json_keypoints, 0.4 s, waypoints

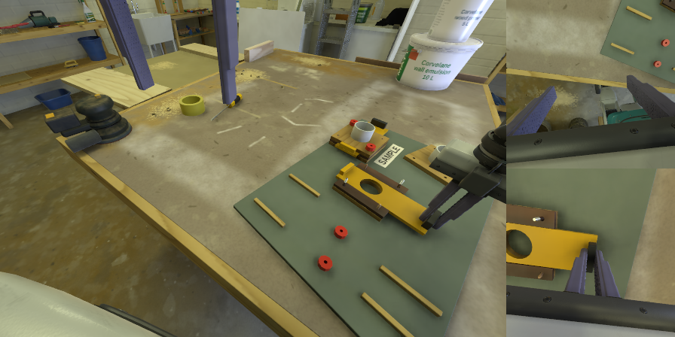R 498 -256 926, 0 0 -100, -53 -85 0, 13. L 385 215 1190, 0 0 -100, 0 -100 0, 128. Base. Camera 148 27 1301, 68 24 -69, 33 -94 0
{"right": {"points": [497.7, -256.5, 1046.3, 506.8, -242.3, 926.3, 489.1, -270.3, 926.3]}, "left": {"points": [384.6, 214.8, 1309.6, 384.6, 140.7, 1189.7, 384.6, 288.7, 1189.6]}, "base": [0.0, 0.0, 0.000]}

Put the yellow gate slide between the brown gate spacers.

{"right": {"points": [497.8, -256.5, 1046.3, 517.6, -225.3, 926.4, 478.5, -287.2, 926.2]}}
